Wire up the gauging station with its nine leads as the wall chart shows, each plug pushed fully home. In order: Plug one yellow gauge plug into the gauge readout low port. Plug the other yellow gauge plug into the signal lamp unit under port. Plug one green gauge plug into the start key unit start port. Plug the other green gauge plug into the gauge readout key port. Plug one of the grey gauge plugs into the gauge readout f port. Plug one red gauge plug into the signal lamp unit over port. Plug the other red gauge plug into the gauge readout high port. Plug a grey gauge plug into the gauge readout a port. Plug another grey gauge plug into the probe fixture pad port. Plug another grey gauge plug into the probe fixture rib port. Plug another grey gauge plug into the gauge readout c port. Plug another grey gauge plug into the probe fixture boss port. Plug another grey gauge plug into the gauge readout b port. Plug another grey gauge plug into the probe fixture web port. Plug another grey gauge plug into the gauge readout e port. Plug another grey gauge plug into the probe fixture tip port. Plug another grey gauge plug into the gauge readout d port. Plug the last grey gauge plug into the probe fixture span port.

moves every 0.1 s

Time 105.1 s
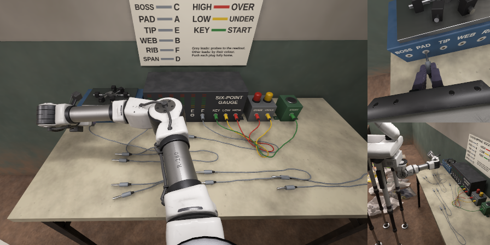C544 R402631385500576565600500501012e490577333 E520544

R500500512
R500500513
R500500515
R500501516
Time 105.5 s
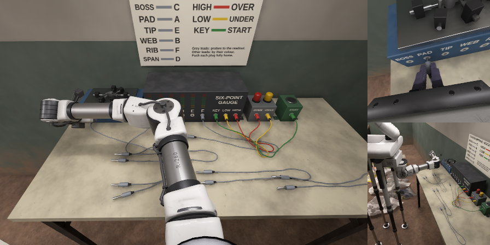C544 R402631389500577564600500500012e489578333 E520544

R500502517
R500502514
R500502509
R500502510
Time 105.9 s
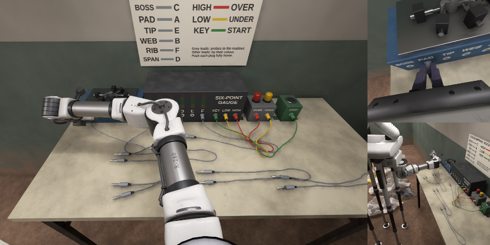C544 R402632392500577564600499500012e488578333 E520544

R500502511
R500501507
R500501503
R500501502
hold
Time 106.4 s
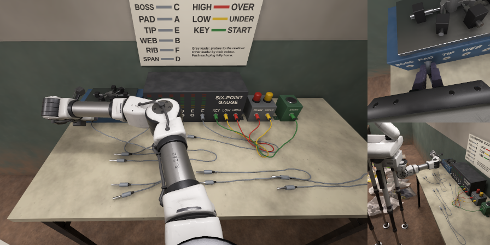C544 R402631392500577564600500501012e488578333 E520544

hold
R500500500500500500500
hold
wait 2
R500500500500500500510
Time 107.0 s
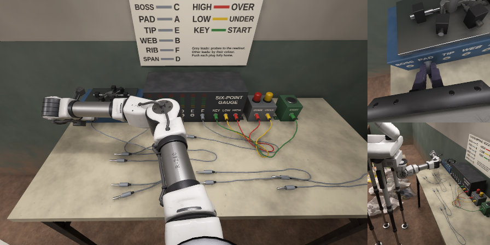C544 R402631392500577564600500501012e489578333 E520544

hold
hold
hold
R500498495
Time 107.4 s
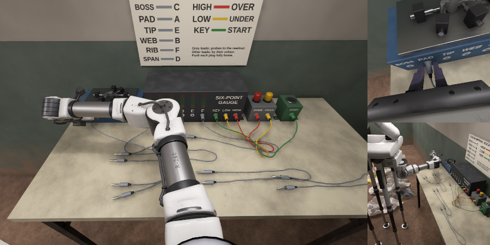C544 R402631392500577564600500501022e489578333 E520544

R502491483501498500500
R507485471501494500500
R518483464501489500500
R530486466500485500500
